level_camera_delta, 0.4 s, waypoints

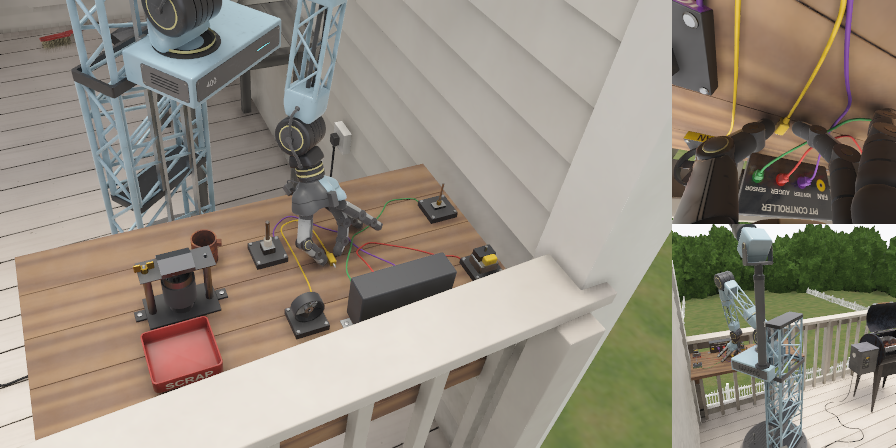R 57 1053 987, 27 90 -34, 74 3 67, 22, tips 0 -25 176, 30 119 162, 0 21 177, -30 125 157. Camera 1937, 5 70 71, 100 -7 0

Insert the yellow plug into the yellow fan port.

R502502499500500500478t500529487i500494505m500460480r500489508
